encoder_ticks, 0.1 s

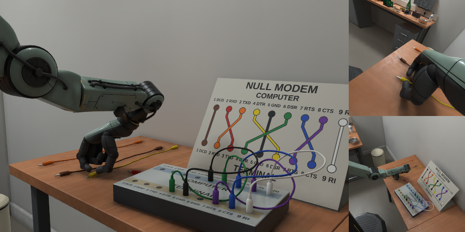R joints 52 39 44 34 -106 -94, 476 -335 8, -23 19 -95, 64 77 0, 7, tips 22 38 129, 24 75 131, 8 52 89, -13 48 80. Torso joints 695. Base. Camera -465 -399 326, 97 -17 -17, -17 -99 0
2635,2491,2553,2436,846,984,7,22,38,129,24,75,131,8,52,89,-13,48,80,695,0,0,2048

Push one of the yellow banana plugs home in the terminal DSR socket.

2636,2492,2530,2433,865,970,7,22,38,129,23,75,131,8,52,89,-13,48,80,695,0,0,2048
